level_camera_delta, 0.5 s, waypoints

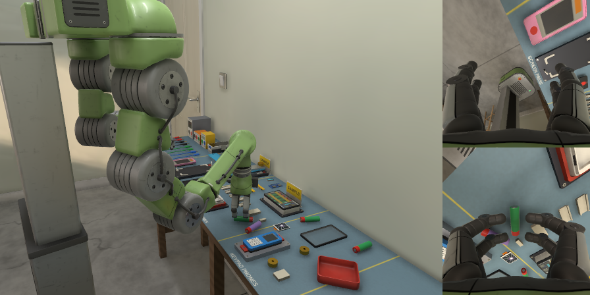R 67 544 949, 2 99 11, 14 -11 98, 28, tips 18 -22 131, 18 22 131, -18 22 131, -18 -22 131. L -298 451 1385, 0 100 0, 100 0 -7, 126, tips 18 74 147, 18 -74 147, -18 -74 147, -18 74 147. Base. Camera 580, 0 32 95, 100 0 0

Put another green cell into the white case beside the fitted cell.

R501525500499500500501t500500500i500500500m500500500r500500500 L500500500 B500500500
